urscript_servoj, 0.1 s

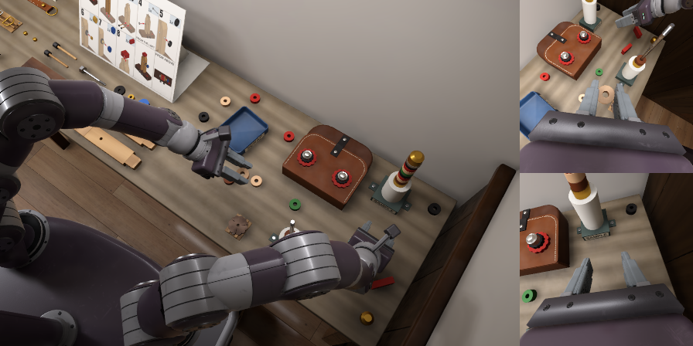R joints 50 37 41 83 122 33 23, 460 -509 89, 70 -12 -70, -18 -98 0, 53. L joints -32 30 12 108 99 29 44, 418 -164 218, 17 -67 -72, -97 -23 -1, 29. Torso joints 792. Base. Camera 99 -408 1104, 35 22 -91, 45 -89 -4
servoj([0.8745, 0.6418, 0.7134, 1.4554, 2.1339, 0.5714, 0.3955]) # right
rq_move(111) # right
servoj([-0.5616, 0.5282, 0.2028, 1.8877, 1.7235, 0.5084, 0.7761]) # left
rq_move(176) # left
set_torso([0.792])
set_base([0.000, 0.000, 0.0000])

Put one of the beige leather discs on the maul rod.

servoj([0.8116, 0.7321, 0.6785, 1.3327, 2.2325, 0.4905, 0.4322]) # right
servoj([-0.6464, 0.5570, 0.1010, 1.8427, 1.5005, 0.5251, 1.0088]) # left
rq_move(255) # left
